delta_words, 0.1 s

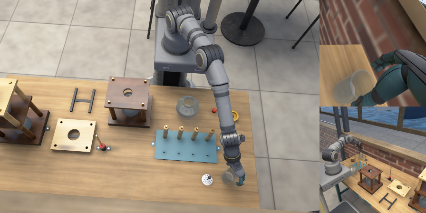R 348 1093 229, 0 100 0, 45 0 -89, 74, tips 13 -4 105, 18 83 105, 3 82 106. Base. Camera 1206, 2 90 45, 100 -3 0

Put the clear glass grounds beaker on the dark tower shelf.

R left 1 down 22 tipaway 0t500500500i500499500m500500500 B500500500
